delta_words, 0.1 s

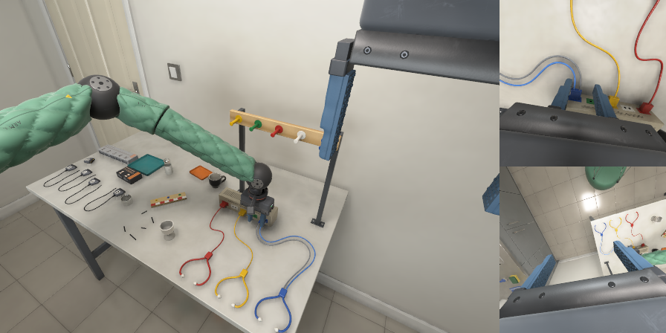R 125 111 163, 0 100 0, -84 0 55, 110. L 34 694 639, -1 100 0, -87 -1 49, 40. Camera 760, 1 58 82, 100 -1 0

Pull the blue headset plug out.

R tipaway 0 L right 11 down 22 away 17 tipaway 0
